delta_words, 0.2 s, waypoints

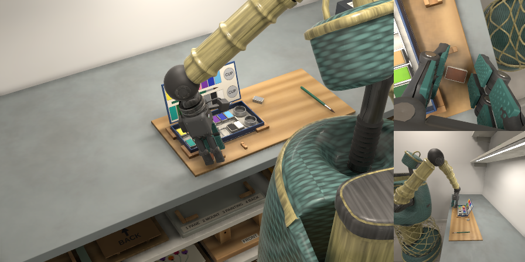R 38 1026 1144, 34 94 -1, -6 1 -100, 38. Camera 1827, 0 64 77, 100 1 0

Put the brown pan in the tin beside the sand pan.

R right 0 close 18
